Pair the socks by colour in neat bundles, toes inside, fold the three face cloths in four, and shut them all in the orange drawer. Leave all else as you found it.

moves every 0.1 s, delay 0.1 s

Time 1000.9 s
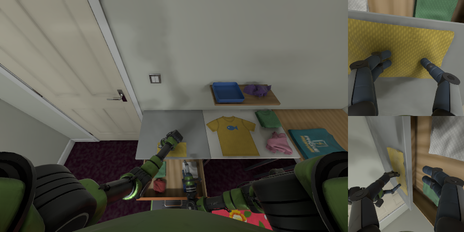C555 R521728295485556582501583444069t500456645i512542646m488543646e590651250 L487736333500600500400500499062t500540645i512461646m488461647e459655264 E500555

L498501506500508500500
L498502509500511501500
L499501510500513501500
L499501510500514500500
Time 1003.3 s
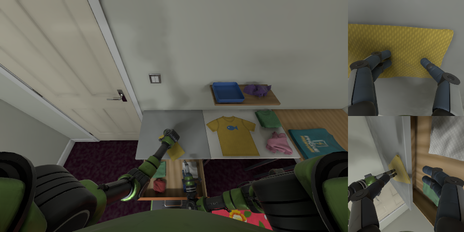C555 R521728295485556582501583444069t500456645i512542646m488543646e590651250 L491736350501600500455500589062t500540645i512461647m488462647e457655263 E500555

L504502497501518500500
L504502496501518500500i500502500
L504502496500517500500
L503502495500516500500m500498500
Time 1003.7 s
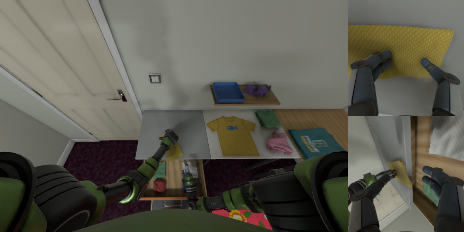C555 R521728295485556582501583444069t500456645i512542646m488543646e590651250 L492736349501600500474500596060t500540645i512463646m488462647e455656260 E500555

L503502495501515500500i500499500
L503502494501514500500t500499500i500499500
L503502494501514500500
L503502494500513500500i500498500m500497500
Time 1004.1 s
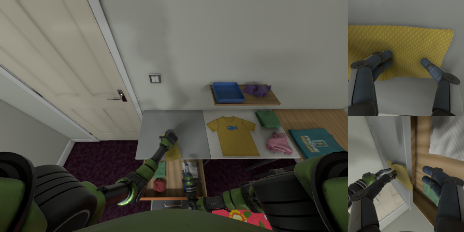C555 R521728295485556582501583444069t500456645i512542646m488543646e590651250 L494736348501600500489500599060t500540645i512464646m488462646e454656258 E500555

L502502495500510500500
Li500497501
Li500497501m500497501
Li500497501
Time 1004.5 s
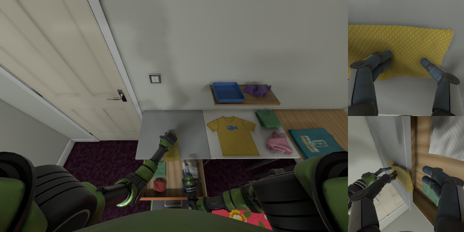C555 R521728295485556582501583444069t500456645i512542646m488543646e590651250 L495736348501600500498500600061t500540645i512463646m488461646e454657258 E500555

Li500497501
Li500497501
Lt500501500
hold
Li500497500
Lm500499500
L499502497
hold
L499501495
L499502494m500499500
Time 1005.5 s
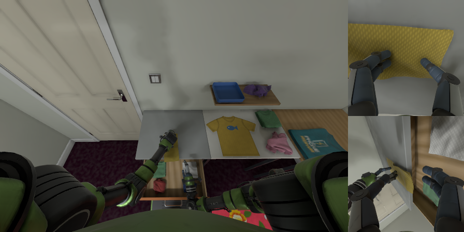C555 R521728295485556582501583444069t500456645i512542646m488543646e590651250 L495736347501600500498500600063t500540645i512460646m488460647e454657258 E500555

L499502494
L499502493
L500502493501499501500
L500502493
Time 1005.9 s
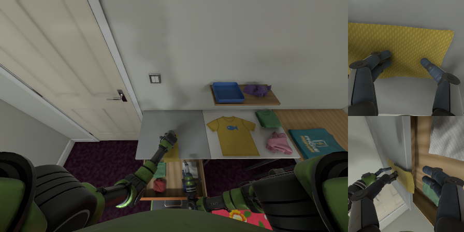C555 R521728295485556582501583444069t500456645i512542646m488543646e590651250 L495736346501600500498500600063t500540645i512461646m488461646e453657256 E500555

L500502493500499500500i500498501
L500502493m500499501
hold
L499502495
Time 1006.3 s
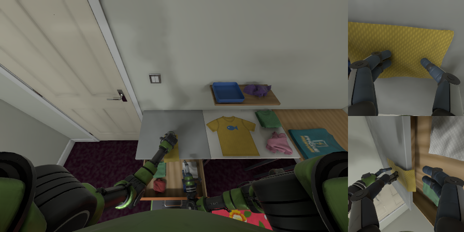C555 R521728295485556582501583444069t500456645i512542646m488543646e590651250 L495736345500600500497500600062t500540645i512461647m488461647e453657256 E500555

hold
L499502497
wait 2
Rt500497500i500504500m500503500 L499496498t500507500i500490500m500490500
R499500500 L499490497i500489500m500489500
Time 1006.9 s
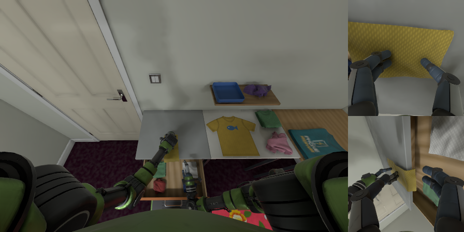C555 R521728295485556582501583444070t500456645i512543646m488543646e590651250 L495736344501600500497500600065t500541645i512459647m488460647e452657255 E500555

R498501500t500497500i500503500m500503500 L499481496502500500500i500489499m500490499
R497501500501499500500 L498473494503500500500i500498499m500498499
R495502501 L497469489505500500500i500502500m500501500
R495502501 L497469484508500499500i500504500m500503500
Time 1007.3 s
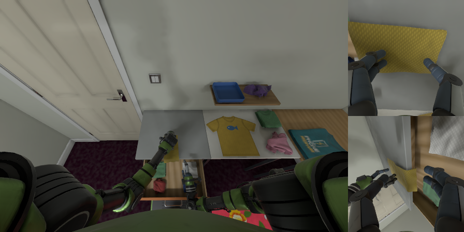C555 R520728295485555582501583444075t500453645i512546646m488545646e590651250 L495730343501600502497498600079t500547645i512451646m488452646e451657252 E500555

R494502501501500500500 L496476478513501499500m500502500
R494502501 L495483474517501499500
R494502502 L494489472520502499500
R494503502501500500500 L494492471521502498500
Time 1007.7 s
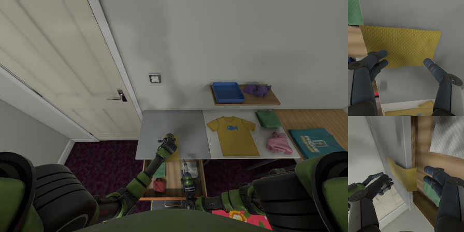C555 R519729296484555582501583445075t500453645i512546646m488546646e588652249 L494723336501599516498484599076t500547645i512454647m488454646e445658242 E500555

R495503502 L494494471521502498500
R495503502501500500500 L495496470521502498500
R494502502 L495497470521502498500
R494503502501500500500 L495500468521502497500
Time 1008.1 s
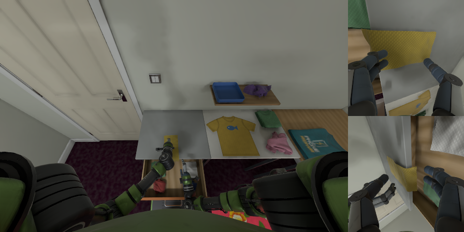C555 R517730298484554583501584446075t500453645i512546646m488546646e586653247 L492721327504591542499458591076t500547645i512454647m488454646e430655229 E500555

R493503502 L494502466521502497500
R493504503501500500500 L494505464522503497500
R492504503501500500500 L494507463522503497500
R492504503502500500500 L495508462522503497500
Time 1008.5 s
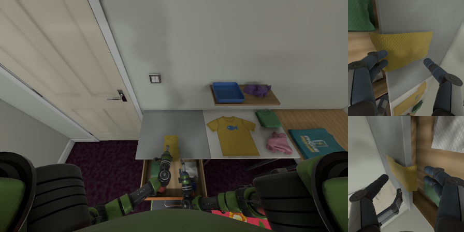C555 R515731299485553583501585447075t500453645i512546646m488546646e583654246 L490722316507578562500438578076t500547645i512454647m488454646e419653228 E500555

R491504503 L495510463522503497500
R492505504 L495512466522502497500
R490505505501500500500 L495518472519502497500
R489506506502500500500 L496524480516501498500
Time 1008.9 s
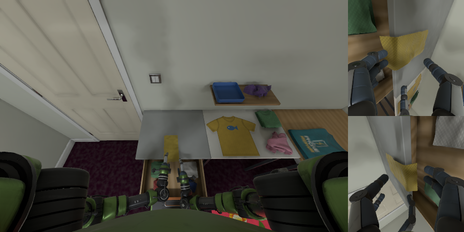C555 R512733300485552584501585448075t500453645i512546646m488546646e579655245 L488725305511561579499421561076t500547645i512454647m488454646e415653239 E500555

R488509507502500500500 L496531488513501499500
R488512508502500500500 L497535495511500500500
R490516511 L498534502
R492519513 L499530506
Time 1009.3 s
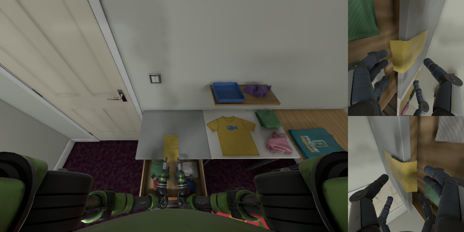C555 R508736303485550585501586450075t500453645i512546646m488546646e571657244 L487736303512549586499413550076t500547645i512454647m488454646e427656243 E500555

R494518513 L499525508
R496515511 L499519507
R498510507
L500505502
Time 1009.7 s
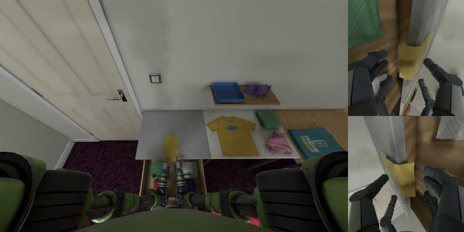C555 R507741307485550585501587450075t500453645i512546646m488546646e563658243 L487743305512549586499413549076t500547645i512454647m488454646e435657243 E500555

hold
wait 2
R500501502 L499500502
R499501504 L499500504
R499502507 L498500507
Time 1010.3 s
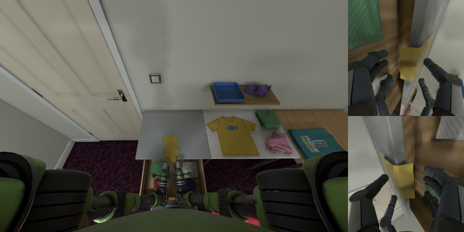C555 R507742307484550585501586450075t500453645i512546646m488546646e562658243 L487743306512549586499413550076t500547645i512454647m488454646e436657243 E500555

R499502510 L498501510
R499503512 L498501512500501500500
R499504514 L498500514
R498503515501501500500 L499500514
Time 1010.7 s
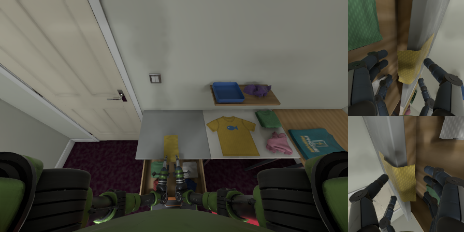C555 R506743311485550585501586450075t500453645i512546646m488546646e560658244 L486743309512549586499413550076t500547645i512454647m488454646e436657242 E500555

R498501515 L499499514
R499500515 L499498514
R499498514 L498497514
R499495511 L499494511
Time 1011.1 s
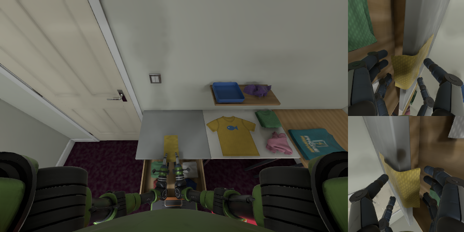C555 R506744316485549586501587450075t500453645i512546646m488546646e556658244 L486743314513549586500413550076t500547645i512454647m488454646e437657240 E500555

R500492507 L499491507
R500489501499500500500 L500488502
R500488496 L500487497499500500500
R500487492498500501500 L500487494498500500500
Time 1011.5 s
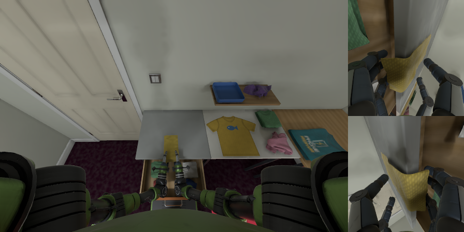C555 R505741318485550586501587450075t500453645i512546646m488546646e560658243 L486740316513550586500413550076t500547645i512454647m488454646e434657238 E500555

R500487490498500501500 L500487492498500500500
R501487490497500500500 L500487491497500500500
R500487491497499500500 L501488492497500500500
R501486492497500500500 L501488493497500500500
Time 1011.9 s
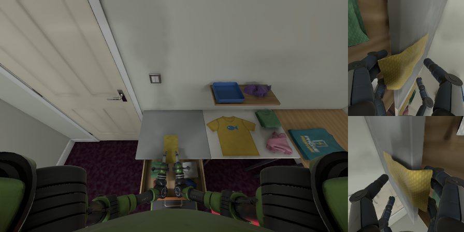C555 R505738315485552584501585448075t500453645i512546646m488546646e566657241 L485737314512552585500415552076t500547645i512454647m488454646e429656237 E500555

R500486493496500500500 L500488493497500500500
R500485494 L500487494497500500500
R501486496497500500500 L500487495497500500500
R500488497 L500489497
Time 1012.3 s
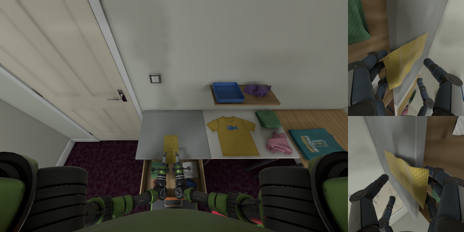C555 R505733313485555582501583444075t500453645i512546646m488546646e574656239 L486732312512555582500417556076t500547645i512454647m488454646e422654236 E500555

R500491498 L500492498
hold
hold
hold
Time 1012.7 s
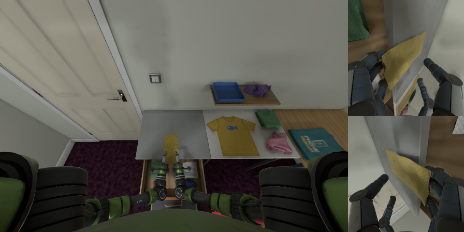C555 R505730312485556581501582443075t500453645i512546646m488546646e576656239 L486730311512556582500418557076t500547645i512454647m488454646e420654235 E500555

hold
R500501499t500505500i500495500m500495500 L500500499t500495500i500505500m500505500
R500502498 L500501498
R500502497t500505500i500495500m500495500 L500502498t500495500i500505500m500505500
R500502497t500505500i500495500m500495500 L500503497t500495500i500505500m500505500
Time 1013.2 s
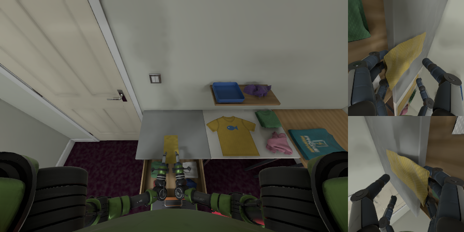C555 R505730312485556581501582443067t500458645i512542646m488542646e575656239 L486730311512556582500418557068t500543645i512458646m488458646e420654236 E500555

R500503497t500505500i500495500m500495500 L500503497t500495500i500505500m500505500
R501503497t500505500i500495500m500495500 L500503497t500495500i500505500m500505500
R501503497t500505500i500495500m500495500 L501503498t500495500i500505500m500505500
R500503497t500505500i500495500m500495500 L501503498t500495500i500505500m500505500
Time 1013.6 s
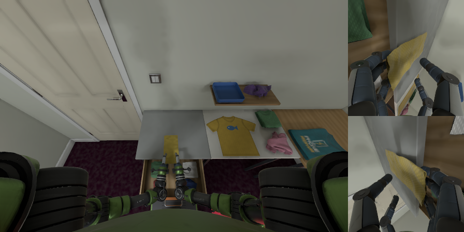C555 R506731311485556581501582443056t500463645i512536647m488536646e575656239 L486731310512556582500418557057t500538645i512463647m488463646e421654236 E500555

R500503498t500505500i500495500m500495500 L501503497t500495500i500505500m500505500
R500503498t500505500i500495500m500495500 L500503497t500495500i500505500m500505500
R500503498t500505500i500495500m500495500 L500503497t500495500i500505500m500505500
R500503497t500505500i500495500m500495500 L500503497t500495500i500505500m500505500
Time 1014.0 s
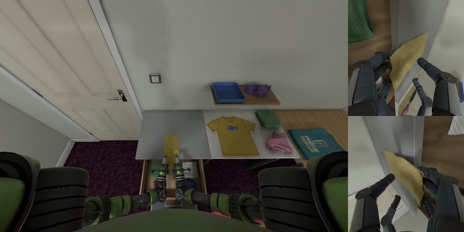C555 R506732311485556581501582443047t500468645i512532647m488532646e575656240 L486732309512556582500418557047t500533645i512468647m488468647e421654237 E500555

R500503497t500505500i500495500m500495500 L500503497t500495500i500505500m500505500
R500503497t500505500i500495500m500495500 L500503497499500500500t500495500i500505500m500505500
R500503497t500505500i500495500m500495500 L500503497t500495500i500505500m500505500
R500503497t500505500i500495500m500495500 L500503497t500495500i500505500m500505500
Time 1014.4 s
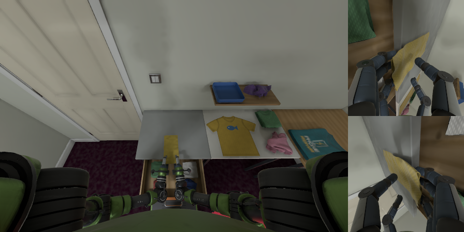C555 R506734310485556581501582443034t500474645i512525647m488525646e574656240 L486734309512557581499418557035t500526645i512474647m488474647e421654238 E500555

R500503497t500505500i500495500m500495500 L500503497t500495500i500505500m500505500
R500503497t500505500i500495500m500495500 L500503498t500495500i500505500m500505500
R500503497t500505500i500495500m500495500 L500503498t500495500i500505500m500505500
R500503498t500505500i500495500m500495500 L500503497t500495500i500505500m500505500
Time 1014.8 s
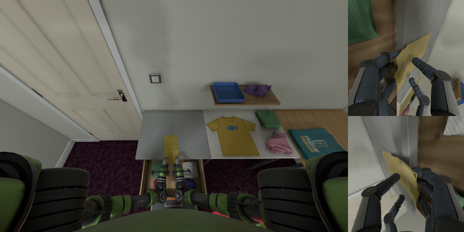C555 R506735309485556581501582443024t500479645i512521647m488521646e573656241 L486735308512557581500418557025t500521645i512479647m488479647e422655238 E500555

R500503498t500505500i500495500m500495500 L500503497t500495500i500505500m500505500
R500503497t500505500i500495500m500495500 L500503497t500495500i500505500m500505500
R501503497t500505500i500495500m500495500 L500503497t500495500i500505500m500505500
R501503497t500505500i500495500m500495500 L500503497t500495500i500505500m500505500
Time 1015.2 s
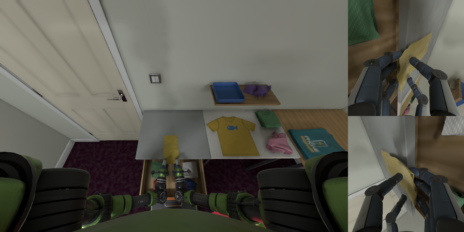C555 R506736308485556581501582443011t500486645i512514647m488514647e572657241 L486736307512557581500418557012t500515645i512485647m488485647e422655239 E500555

R500503497t500505500i500495500m500495500 L501503498t500495500i500505500m500505500
R500503497t500505500i500495500m500495500 L501503498t500495500i500505500m500505500
R500503497t500505500i500495500m500495500 L501503497t500495500i500505500m500505500
R500503498t500505500i500495500m500495500 L500503497t500495500i500505500m500505500
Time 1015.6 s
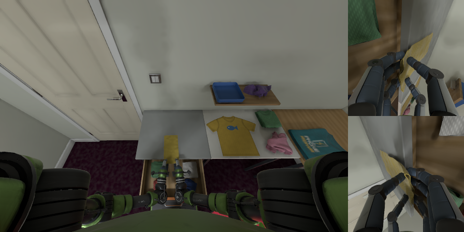C555 R506737307485556581501582443000t500492646i512509647m488509647e572657242 L486737306512557581499418557001t500509646i512491647m488491647e423655240 E500555

Rt500505500i500495500m500495500 Lt500495500i500505500m500505500
R500501499t500506500i500494500m500494500 Lt500494500i500506500m500506500
Rt500504499i500493499m500493499 Lt500494499i500507499m500507499
Ri500494499m500495499 Lt500498499i500508499m500508499
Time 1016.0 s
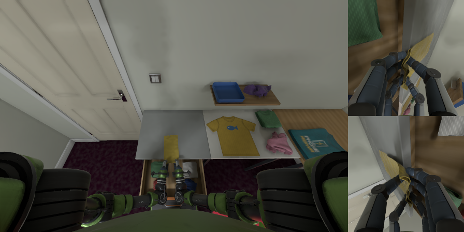C555 R506737307485556581501582443000t500492647i512507649m488507648e571657242 L486737306512557581500418557000t500507647i512493648m488493648e424655240 E500555

Rt500510496i500492497m500492497 Lt500491496i500508497m500507497
Rt500515493i500489495m500489495 Lt500485493i500511495m500511495
Rt500518491i500486493m500486493 Lt500480491i500513493m500513493
Lt500481491
hold
Rm500487494
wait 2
R500495499 L500495499
R500490498 L500490499
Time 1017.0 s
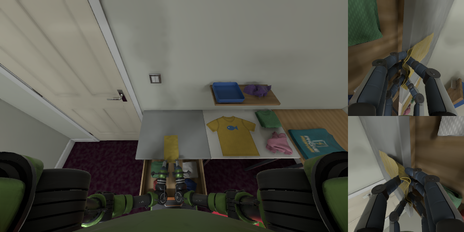C555 R506737307485556581501582443000t500494647i512506648m488506648e571657242 L486737306512557581500418557000t500507647i512494648m488495648e423655240 E500555

R501482497499500500500 L500482499
R501475496498500500500 L500475498500500499500
R502470496495500500500 L501470497496500499500
R502467496490500500500 L502467497491500499500
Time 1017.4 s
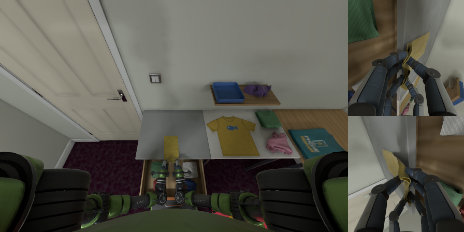C555 R506732306485558580501581442000t500494647i512506648m488506648e576656241 L486732306513557581499418558000t500507647i512494648m488495648e420654239 E500555

R504465496485500500500 L502466497485500500500
R504464496482500500500 L503465496482500500500
R504464496480500500500 L504464495480500500500
R504464496479500500500 L504463495479500499500
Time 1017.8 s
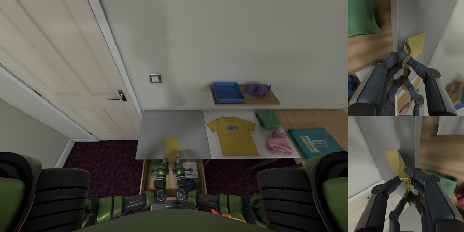C555 R507720305486572568501568427000t500494647i512506648m488506648e589652237 L487720304512572569499431572000t500507647i512494648m488495648e408649234 E500555

R505463496479500500500 L504463496479500499500
R505462497479499500500 L504463497479500499500
R505462497479499500500 L504463498479501499500
R505462498479500500500 L505462498479501500500
